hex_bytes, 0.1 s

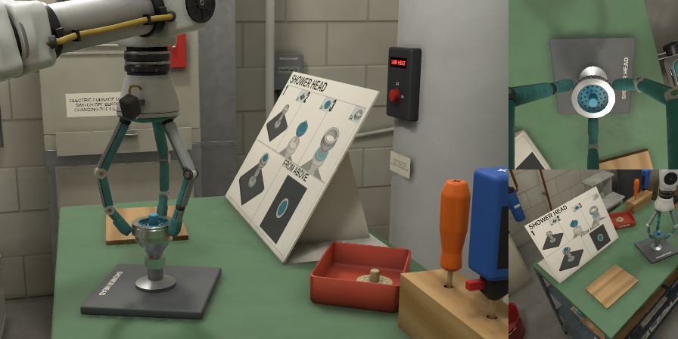R -138 270 882, 0 100 0, -79 0 61, 60, tips 0 -36 199, 31 18 199, -31 18 200. Camera 1212, 0 22 98, 100 0 0

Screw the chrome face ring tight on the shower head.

7FB7FC80A7FB801547A1C8008008008008008007F2808800
